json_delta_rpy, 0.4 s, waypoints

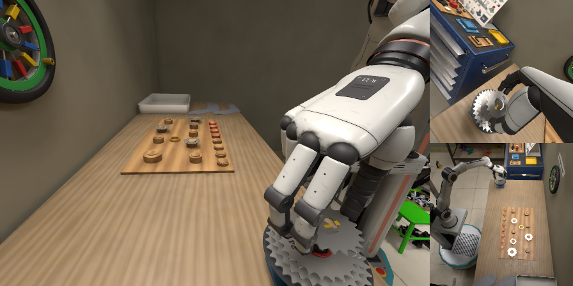R 466 611 133, 1 1 -100, 90 44 2, 81, tips 21 16 177, 34 118 178, 9 118 178, -14 60 81, -31 59 73. Base. Camera 611 808 319, 1 -92 -39, -100 -3 3

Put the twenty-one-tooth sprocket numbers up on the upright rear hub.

{"arm": {"position": {"x": 2.3, "y": -0.4, "z": -5.7}, "grip": 0.48, "thumb": {"thumb_x": -1.0, "thumb_y": 7.0, "thumb_z": 0.0}, "index": {"index_x": -0.9, "index_y": -2.8, "index_z": -0.1}, "middle": {"middle_x": 0.0, "middle_y": -3.0, "middle_z": -0.5}, "ring": {"ring_x": 0.0, "ring_y": 1.0, "ring_z": -1.0}, "little": {"little_x": 0.6, "little_y": 0.0, "little_z": -0.1}}}
